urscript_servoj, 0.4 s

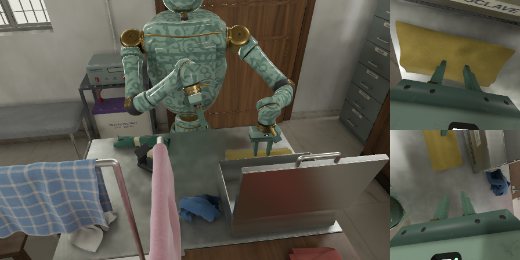R joints 61 1 -54 109 92 -142 36, 458 60 171, 34 26 -90, 94 0 35, 28. L joints 50 41 -39 96 103 -132 83, 503 295 43, 0 0 -100, 2 -100 0, 41. Torso joints 291. Base. Camera 1322 26 769, -81 0 -59, 2 100 -3
servoj([1.0645, 0.0125, -0.9396, 1.9030, 1.6118, -2.4801, 0.6337]) # right
rq_move(189) # right
servoj([0.8647, 0.7192, -0.6796, 1.6796, 1.8049, -2.2970, 1.4533]) # left
rq_move(160) # left
set_torso([0.291])
set_base([0.000, 0.000, 0.0000])

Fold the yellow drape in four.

servoj([1.0630, 0.0126, -0.9394, 1.9027, 1.6096, -2.4791, 0.6317]) # right
servoj([0.8056, 0.6895, -0.6546, 1.6479, 1.6974, -2.2302, 1.3740]) # left
